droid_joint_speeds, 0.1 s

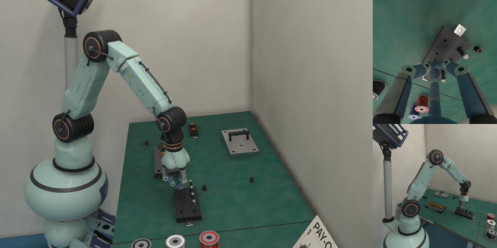R joints 36 18 109 9 45 -43, 351 -264 81, 0 0 -100, 100 3 0, 0, tips 0 -7 146, 8 5 146, -6 3 146. Torso joints 188. Base. Camera 369 -1341 817, 2 91 -42, 100 -6 -7

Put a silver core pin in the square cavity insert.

[-0.39, -0.37, 0.44, -0.04, -0.11, 0.41, 1.00, 0.000, 0.000, 0.000, 0.000, 0.000, 0.000, 0.000, 0.000, 0.000, 0.000, 0.000, 0.000, 0.00]
